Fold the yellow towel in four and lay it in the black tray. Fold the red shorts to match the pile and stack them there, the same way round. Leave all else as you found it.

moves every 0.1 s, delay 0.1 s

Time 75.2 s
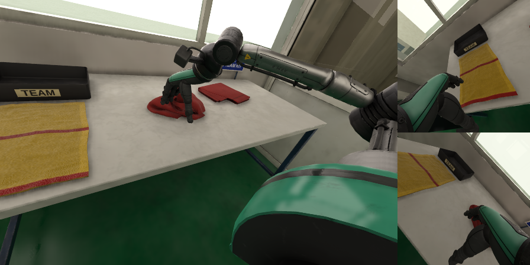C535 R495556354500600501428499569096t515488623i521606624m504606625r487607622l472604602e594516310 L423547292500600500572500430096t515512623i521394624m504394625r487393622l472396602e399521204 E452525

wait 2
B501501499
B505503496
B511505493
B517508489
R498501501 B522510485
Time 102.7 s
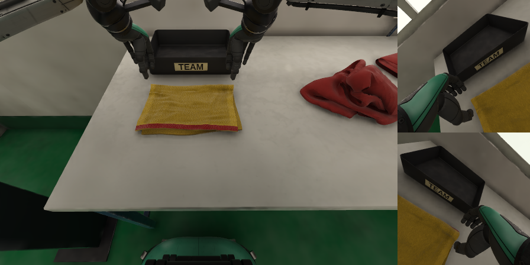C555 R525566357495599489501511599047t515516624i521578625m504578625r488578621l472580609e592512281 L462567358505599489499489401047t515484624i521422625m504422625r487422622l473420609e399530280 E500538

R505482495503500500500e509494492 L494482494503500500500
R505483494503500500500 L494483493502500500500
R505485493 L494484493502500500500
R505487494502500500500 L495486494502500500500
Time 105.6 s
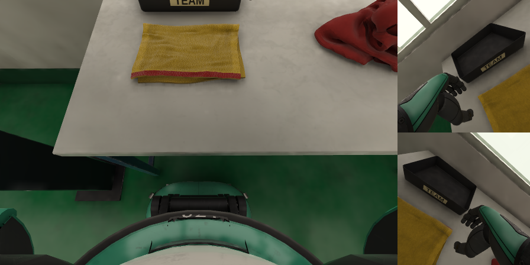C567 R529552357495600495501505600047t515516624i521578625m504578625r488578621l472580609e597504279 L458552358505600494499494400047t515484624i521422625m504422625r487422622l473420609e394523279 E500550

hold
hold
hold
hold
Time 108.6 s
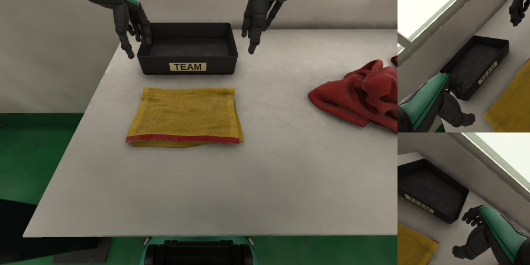C558 R532549350494600496504504600065t515507624i521586625m504587625r488587622l473589609e600505274 L461555353505600492465494407065t515493624i521414625m504413625r487413622l473411609e393528276 E500541

R506490492501502500500 L507500495500519498500
R506490492500502499500 L508500496499519499500
R505490493500502500500 L508500496499519499500e504500504
R505489493500502500500 L508499496499519499500
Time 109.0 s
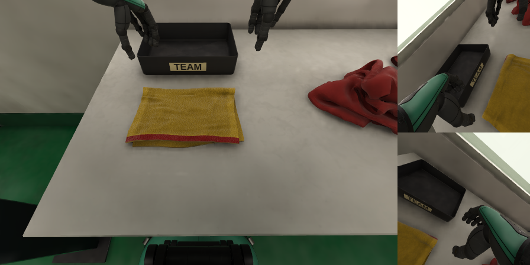C558 R534545347495600497507503600065t515507624i521586625m504587625r488587622l473589609e602504271 L465555351504599490441494420065t515493624i521414625m504413625r487413622l473411609e393530277 E500541

R506490492501502500500 L507500495500519498500
R506489492501502500500 L508500495500519498500
R506490492500502500500 L507500496499519498500
R505489492500502500500 L508500496499519499500
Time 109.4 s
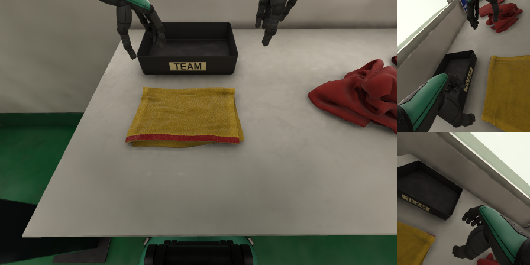C558 R537541344494600499510502599065t515507624i521586625m504587625r488587622l473589609e604502268 L467554349503599489421496438065t515493624i521414625m504413625r487413622l473411609e395530278 E500541

R506490493500502500500e503499496 L507500495499519499500
R506489493501502499500e505502496 L508500495500519499500
R506490492501502499500e504501496 L507500495500519499500
R506490492501502500500e504498494 L508500496499519499500
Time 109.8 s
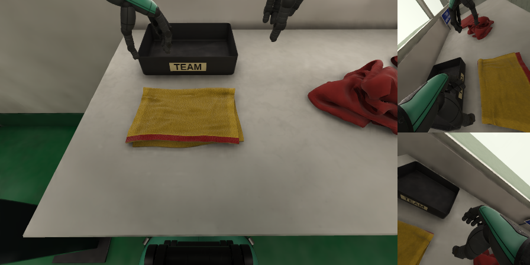C558 R539537341495600499513501599065t515507624i521586625m504587625r488587622l473589609e606502266 L470555347502599487408497462065t515493624i521414625m504413625r487413622l473411609e400532282 E500541

R506490492500502500500 L507500496499519498500
R506490492500502500500 L508500495499519498500
R505490492500502500500 L507501495500518499500
R505490493 L507499496500517499500
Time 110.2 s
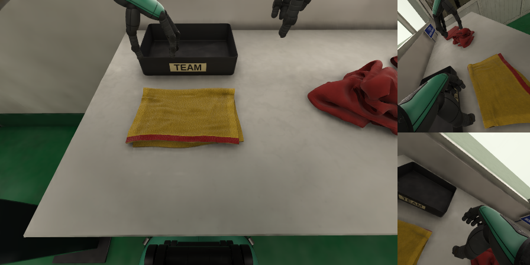C558 R541534338495600500516501599065t515507624i521586625m504587625r488587622l473589609e608501264 L473555345500599486401499488065t515493624i521414625m504413625r487413622l473411609e405533286 E500541

R505492494500502500500 L506499497500515499500
R504494496 L505499497499512499500
R502495497 L503500498499508500500
L501500499500504500500
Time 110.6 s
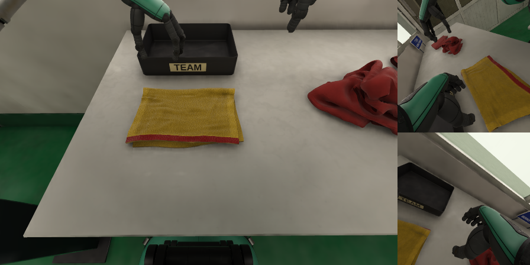C558 R543531336495600500518501598065t515507624i521586625m504587625r488587622l473589609e609501261 L476555344499599486400500508065t515493624i521414625m504413625r487413622l473411609e411533289 E500541

L500500499
hold
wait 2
R501499500
R503499500501501500500
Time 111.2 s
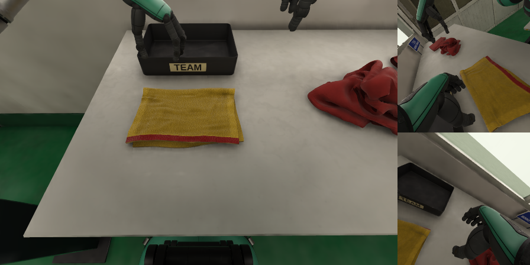C558 R543530336495600500518501598065t515507624i521586625m504587625r488587622l473589609e609500261 L476555344499599486400500510065t515493624i521414625m504413625r487413622l473411609e412533289 E500541

R507498499501503500500
R512497499500505500500
R516496499500506501500e505498491
R520495499500507502500e506497488
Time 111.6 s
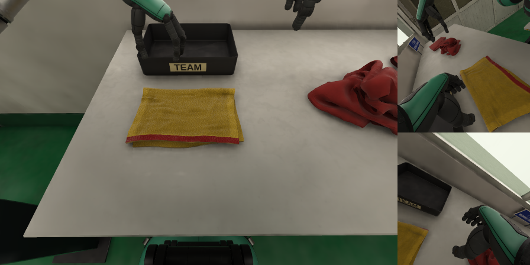C558 R546530336495600501522500598065t515507624i521586625m504587625r488587622l473589609e610501260 L476555344499599486400500510065t515493624i521414625m504413625r487413622l473411609e412533289 E500541

R523494499501508502500e507496485
R527494498501510502500e508498484
R530493496501511503500e509499482 Le499496500
R533494495500512504500e511501480
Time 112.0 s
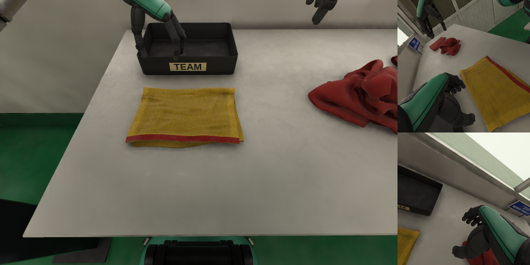C558 R555527335492600503533500595065t515507624i521586625m504587625r488587622l473589609e613499254 L476555344499599486400500510065t515493624i521414625m504413625r487413622l473411609e412533289 E500541

R535494494500513506500e511501478
R536495492500514507500e511503477
R537495491500515508500e512506476
R537497489500515509500e512509476
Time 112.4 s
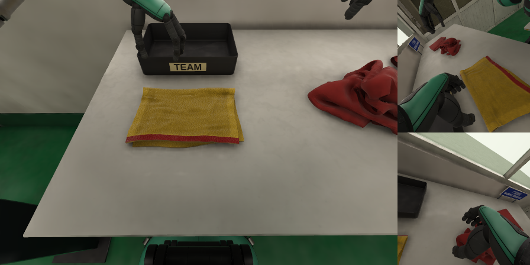C558 R569525333485599505549503587065t515507624i521586625m504587625r488587622l473589609e617500245 L476555344499599486400500510065t515493624i521414625m504413625r487413622l473411609e412532289 E500541

R536500488500515510500e512512476
R534503487500515512500e512516475
R531505487499515514500e511519478
R527507487499514515500e510522480
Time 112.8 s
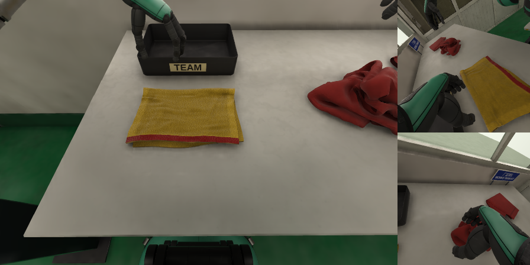C558 R583525328471595510565511575065t515507624i521586625m504587625r488587622l473589609e622505235 L476555344499599486400500510065t515493624i521414625m504413625r487413622l473411609e412532289 E500541

R522510488499513516500e509525483
R515514489498512518500e508529487
R509516492497510519500e506530492
R501517494497509519500e505534498
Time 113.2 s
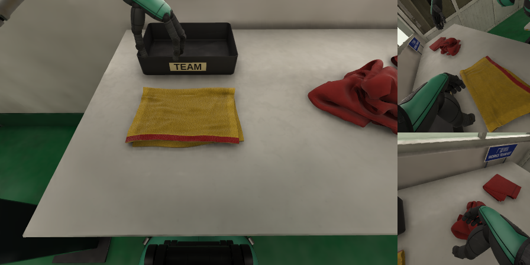C558 R591529324452586517573529562065t515507624i521586625m504587625r488587622l473589609e626516228 L476555344499599486400500510065t515493624i521414625m504413625r487413622l473411609e412532289 E500541

R492517497496507519500e503533502
R483517500495505519500e500533509 Le501502501
R475516503494503519500e498533515
R463511505495500519500e495533522
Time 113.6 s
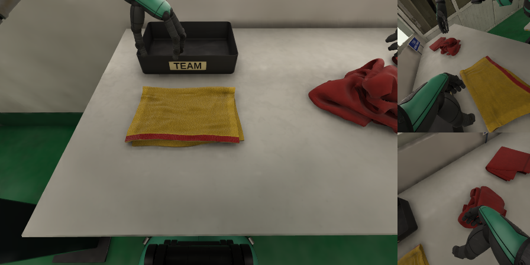C558 R589535322433572518569551552065t515507624i521586625m504587625r488587622l473589609e627529228 L476555343499599486400500510065t515493624i521414625m504413625r487413622l473411609e412532289 E500541

R455511505494498517500e492530528
R450505505493496514500e490524533
R444500504493494511500e487517538
R439497501494492509500e484512540
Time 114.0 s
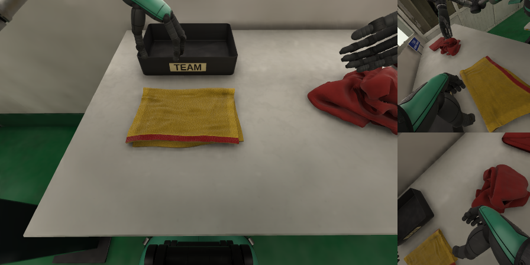C558 R571539324417554512553570548065t515507624i521586625m504587625r488587622l473589609e624541239 L476555344499599486400500510065t515493624i521414625m504413625r487413622l473411609e412532289 E500541

R436492498495490506500e482505541
R434490493494489503500e479497543
R434490489495489499500e477490543
R436490485496490496500e476484540
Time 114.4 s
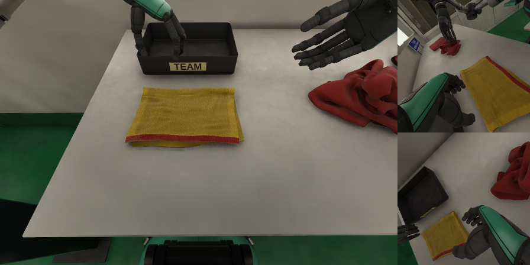C558 R545536323412547496540578547065t515507624i521586625m504587625r488587622l473589609e617544257 L476555344499599486400500510065t515493624i521414625m504413625r487413622l473411609e412532289 E500541

R440491482497490493500e475478538
R444492479498491491500e474472534
R450496477499492488500e473469530
R456498476500493486500e472465526
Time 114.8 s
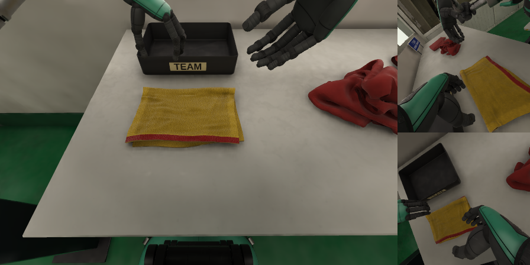C558 R520533316418555482541577549065t515507624i521586625m504587625r488587622l473589609e607535272 L476555344499599486400500510065t515493624i521414625m504413625r487413622l473411609e412532289 E500541

R462501476502495484500e471463522
R468504478503497483500e472462517
R474506480504498482500e473461512
R481507482505499482500e473459507
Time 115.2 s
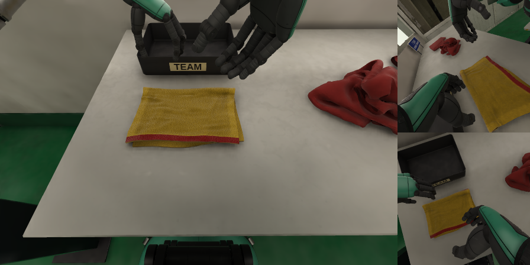C558 R505534307434571478553566553065t515507624i521586625m504587625r488587622l473589609e596521282 L476555344499599486400500510065t515493624i521414625m504413625r487413622l473411609e412532289 E500541

R486508485506501482500e475460503
R491508488507503483500e476462499
R495508492508504483500e475464497
R500508494508504484500e478469495
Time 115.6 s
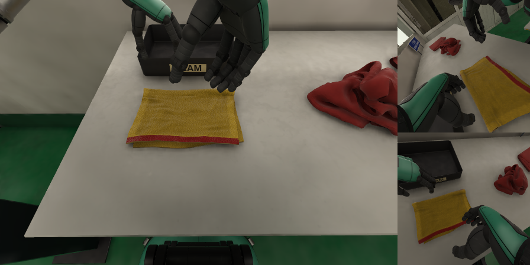C558 R499539301454587484568546557065t515507624i521586625m504587625r488587622l473589609e585505284 L476555344499599486400500510065t515493624i521414625m504413625r487413622l473411609e412532289 E500541

R502505497508504485500e480469492
R505504498508505486500e481472491
R506503500507505488500e483476491
R506502501507505489500e485479491
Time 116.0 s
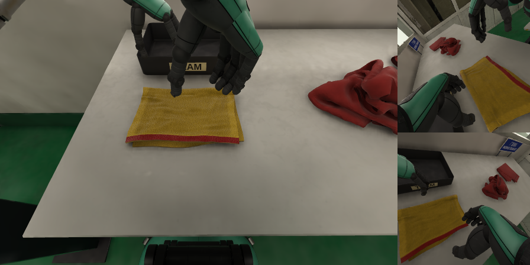C558 R501542300475597499580521555065t515507624i521586625m504587625r488587622l473589609e575490280 L476555344499599486400500510065t515493624i521414625m504413625r487413622l473411609e412532289 E500541

R507501502507505490500e486482491
R507501502506504492500e488486492 L500500500
R506500502505503494500e491488493
R505499501504503495500e493490494
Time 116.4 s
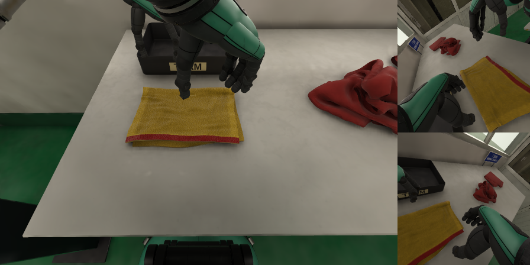C558 R504542301487599507585507552065t515507624i521586625m504587625r488587622l473589609e571484277 L476555344499599486400500510065t515493624i521414625m504413625r487413622l473411609e412532289 E500541

R504499500503502496500e494493496
hold
R501499501501500499500
hold
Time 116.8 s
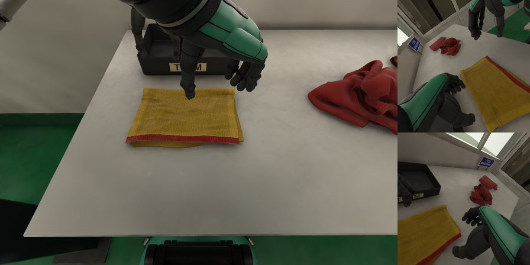C558 R505543302493599512587500550065t515507624i521586625m504587625r488587622l473589609e569482276 L476555344499599486400500510065t515493624i521414625m504413625r487413622l473411609e412532289 E500541

R500500500
hold
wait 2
R497502500500502500500 L504500499
R493506499500503500500 L508500498
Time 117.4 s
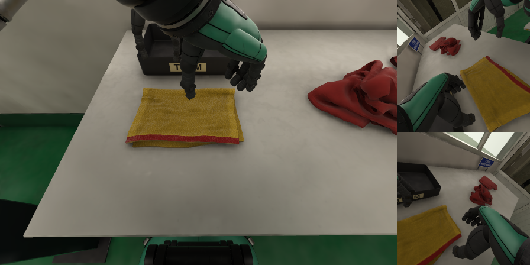C558 R505543302493599512587500549065t515507624i521586625m504587625r488587622l473589609e569482276 L476555344499599486400500510065t515493624i521414625m504413625r487413622l473411609e412532289 E500541

R488511499500505500500 L513502496500501500500
R485515499500507499500 L516504495500502499500
R482519499500509499500 L519506495500502499500
R481521499500510499500 L520508495500502499500
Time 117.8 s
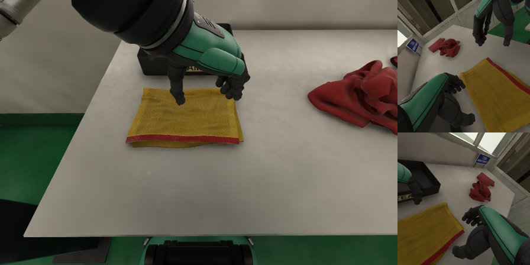C558 R500548302495599513591499542065t515507624i521586625m504587625r488587622l473589609e562483278 L481556342499599486401501511065t515493624i521414625m504413625r487413622l473411609e414533290 E500541

R482523499501510499500 L519510495500502499500
R484524499501510499500 L518513495500502499500
R487524499500510500500 L514514495500502499500e503505501
R490524500500510500500e481517509 L512515495500502499500
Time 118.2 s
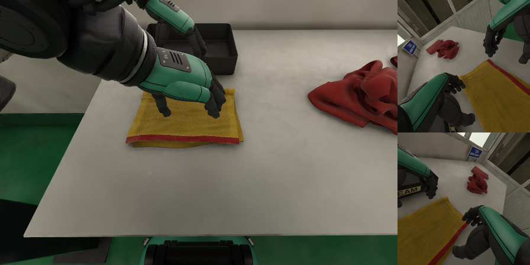C558 R494557302499599514596497528065t515507624i521586625m504587625r488587622l473589609e550487281 L489561341500599486401502514065t515493624i521414625m504413625r487413622l473411609e417536291 E500541

R493525500500510500500e487522512 L508516496500502499500
R495525499501509499500e490527514 L505518497
R498526500501506499500e493531515 L502520497500501499500
R499526500e499530514 L501522497
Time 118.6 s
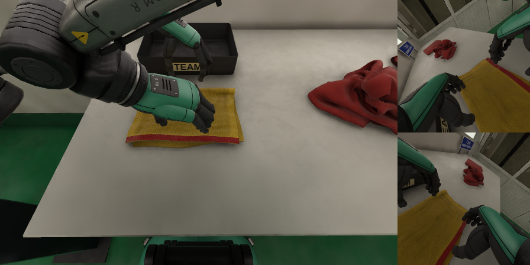C558 R491567302501599514599496515065t515507624i521586625m504587625r488587622l473589609e544495286 L492568339500599486401503516065t515493624i521414625m504413625r487413622l473411609e417538291 E500541

R500524501e501528512 L500523498e498506499
R500521501e502526510 L500522498e498509497
R500516501e503523508 L499518499
R500511500e502516505 L500513499
